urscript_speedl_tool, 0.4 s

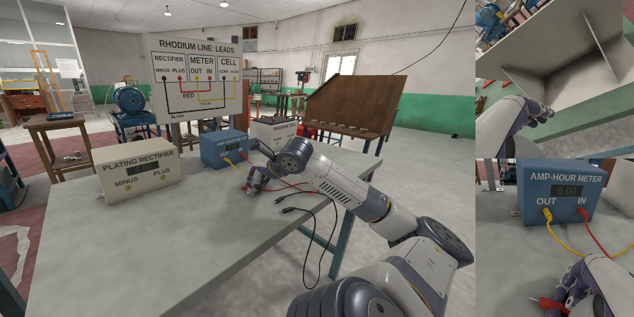R 30 340 530, -47 88 -2, -5 0 100, 1, tips 18 34 105, 19 57 107, 6 44 72, -10 40 64, -21 39 58. L -494 159 -228, 0 100 0, 82 0 -57, 96, tips 15 12 123, 21 -106 124, 4 -106 125, -13 -107 122, -28 -104 102. Head -55 23. Camera 335, 0 39 92, 100 0 0

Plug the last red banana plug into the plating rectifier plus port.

speedl(in_tool([0.042, -0.005, -0.043, 0.00, 0.01, 0.10]), a=5) # right
rq_move(255) # right
set_thumb([-0.001, 0.004, 0.000]) # right
set_index([0.001, -0.006, 0.000]) # right
set_middle([0.000, 0.000, -0.007]) # right
set_ring([0.000, 0.000, -0.006]) # right
set_little([0.001, 0.001, -0.004]) # right
speedl(in_tool([0.000, 0.000, 0.000, 0.00, 0.00, 0.00]), a=5) # left
rq_move(0) # left
set_thumb([0.000, 0.000, 0.000]) # left
set_index([0.000, 0.000, 0.000]) # left
set_middle([0.000, 0.000, 0.000]) # left
set_ring([0.000, 0.000, 0.000]) # left
set_little([0.000, 0.000, 0.000]) # left
set_head([0.00, 0.00])
